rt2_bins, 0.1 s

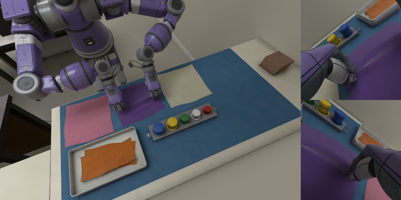R 435 62 30, -1 0 -100, 100 -1 -1, 0, tips 14 43 126, 22 52 126, 4 60 125, -12 52 122. L 434 241 28, 1 0 -100, -100 1 -1, 0, tips 16 -40 125, 21 -61 126, 4 -50 127, -13 -47 121. Base. Camera 869 133 674, -53 11 -84, 34 94 -9

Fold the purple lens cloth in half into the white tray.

0 128 128 128 128 128 128 255 128 128 128 128 128 128 128 127 128 128 127 128 128 128 128 128 128 128 255 128 125 127 128 130 128 128 129 128 128 128 128 128 128 128
